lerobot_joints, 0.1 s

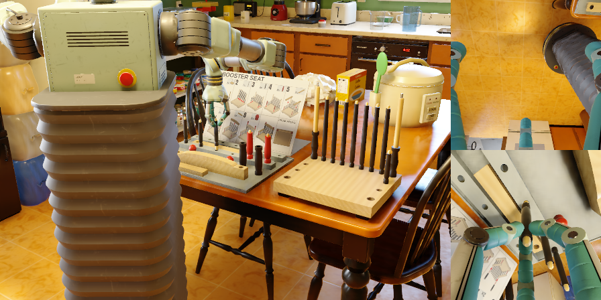R joints 67 42 -82 91 -138 99 114, 515 -251 138, 0 0 -100, 9 100 0, 8, tips 0 -11 145, 11 6 145, -10 6 146. L joints 114 43 -97 92 -114 122 -83, 512 254 464, 0 0 -100, 0 -100 0, 142, tips 0 82 147, 71 -41 147, -71 -41 147. Torso joints 470. Base. Camera -1241 -329 712, 93 2 -36, 2 -100 -2
{"right_j1.pos": 66.6, "right_j2.pos": 42.1, "right_j3.pos": -82.3, "right_j4.pos": 91.4, "right_j5.pos": -138.1, "right_j6.pos": 98.7, "right_j7.pos": 114.1, "right_grip.pos": 6, "right_thumb_x.pos": 0.0, "right_thumb_y.pos": -11.4, "right_thumb_z.pos": 145.1, "right_index_x.pos": 11.1, "right_index_y.pos": 6.5, "right_index_z.pos": 145.4, "right_middle_x.pos": -10.4, "right_middle_y.pos": 5.6, "right_middle_z.pos": 145.6, "left_j1.pos": 114.3, "left_j2.pos": 42.7, "left_j3.pos": -97.2, "left_j4.pos": 91.5, "left_j5.pos": -114.3, "left_j6.pos": 122.5, "left_j7.pos": -83.2, "left_grip.pos": 100, "left_thumb_x.pos": 0.0, "left_thumb_y.pos": 82.0, "left_thumb_z.pos": 146.6, "left_index_x.pos": 71.1, "left_index_y.pos": -41.0, "left_index_z.pos": 146.5, "left_middle_x.pos": -71.1, "left_middle_y.pos": -41.1, "left_middle_z.pos": 146.5, "t1.pos": 470.3, "forward.pos": 0.0, "left.pos": 0.0, "turn_left.pos": 0.0}

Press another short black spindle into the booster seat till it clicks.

{"right_j1.pos": 73.0, "right_j2.pos": 47.2, "right_j3.pos": -82.0, "right_j4.pos": 99.1, "right_j5.pos": -135.8, "right_j6.pos": 105.5, "right_j7.pos": 113.0, "right_grip.pos": 8, "right_thumb_x.pos": 0.0, "right_thumb_y.pos": 8.1, "right_thumb_z.pos": 133.1, "right_index_x.pos": -14.4, "right_index_y.pos": -8.5, "right_index_z.pos": 125.9, "right_middle_x.pos": 16.1, "right_middle_y.pos": -9.3, "right_middle_z.pos": 125.1, "left_j1.pos": 114.3, "left_j2.pos": 42.7, "left_j3.pos": -97.2, "left_j4.pos": 91.7, "left_j5.pos": -114.3, "left_j6.pos": 122.5, "left_j7.pos": -83.1, "left_grip.pos": 100, "left_thumb_x.pos": 0.0, "left_thumb_y.pos": 82.0, "left_thumb_z.pos": 146.6, "left_index_x.pos": 71.1, "left_index_y.pos": -41.0, "left_index_z.pos": 146.5, "left_middle_x.pos": -71.1, "left_middle_y.pos": -41.1, "left_middle_z.pos": 146.5, "t1.pos": 470.4, "forward.pos": 0.0, "left.pos": 0.0, "turn_left.pos": 0.0}
